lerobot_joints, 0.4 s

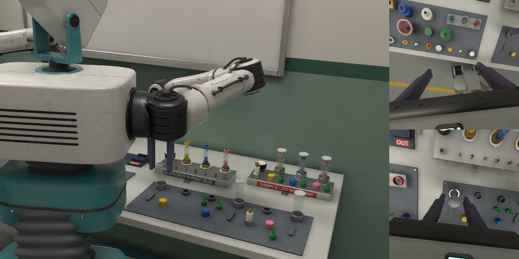R joints 101 39 -112 107 -86 73 -96, 434 -165 844, 0 0 -100, -30 -95 0, 52. L joints 104 41 -83 117 -73 99 -101, 366 141 1008, 0 0 -100, 0 -100 0, 128. Torso joints 325. Base. Camera -821 -373 1435, 94 8 -34, 9 -100 3
{"right_j1.pos": 100.6, "right_j2.pos": 38.7, "right_j3.pos": -111.9, "right_j4.pos": 107.3, "right_j5.pos": -86.5, "right_j6.pos": 73.1, "right_j7.pos": -95.9, "right_grip.pos": 40, "left_j1.pos": 104.1, "left_j2.pos": 40.5, "left_j3.pos": -82.9, "left_j4.pos": 117.3, "left_j5.pos": -72.8, "left_j6.pos": 99.3, "left_j7.pos": -101.1, "left_grip.pos": 100, "t1.pos": 324.6, "forward.pos": 0.0, "left.pos": 0.0, "turn_left.pos": 0.0}

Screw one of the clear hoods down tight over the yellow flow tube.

{"right_j1.pos": 100.5, "right_j2.pos": 38.8, "right_j3.pos": -112.0, "right_j4.pos": 107.4, "right_j5.pos": -86.6, "right_j6.pos": 73.0, "right_j7.pos": -95.9, "right_grip.pos": 21, "left_j1.pos": 104.1, "left_j2.pos": 40.5, "left_j3.pos": -82.9, "left_j4.pos": 117.3, "left_j5.pos": -72.8, "left_j6.pos": 99.3, "left_j7.pos": -101.1, "left_grip.pos": 100, "t1.pos": 324.6, "forward.pos": -0.1, "left.pos": 0.0, "turn_left.pos": 0.0}
